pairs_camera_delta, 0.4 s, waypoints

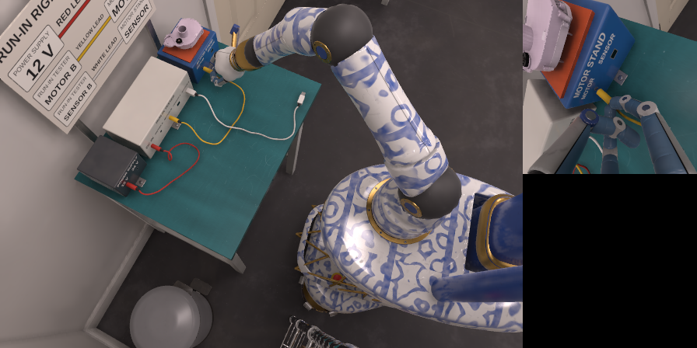R -139 -301 1128, -54 -4 84, 69 55 47, 14, tips 0 28 101, 6 5 144, -7 5 145. Base. Camera 1021, -2 -32 -95

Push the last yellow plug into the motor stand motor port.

position x=-2 y=-2 z=-2 rotation rx=+0.0 ry=-0.1 rz=+0.0 grip=-14 thumb thumb_x=+0 thumb_y=+0 thumb_z=+1 index index_x=-11 index_y=-3 index_z=-7 middle middle_x=+10 middle_y=-3 middle_z=-6 | base forward=+0 left=+0 turn_left=+0.0
